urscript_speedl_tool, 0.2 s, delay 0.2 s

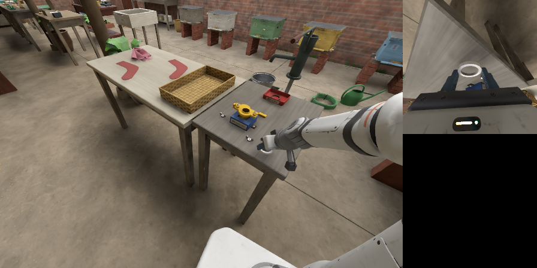R 272 498 410, -5 87 50, -100 0 -10, 55. Base. Camera 536, 0 72 70, 100 0 0

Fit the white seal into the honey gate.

speedl(in_tool([-0.213, 0.022, -0.013, -0.15, 0.01, -0.26]), a=5)
rq_move(153)
set_base([0.000, 0.000, 0.00])
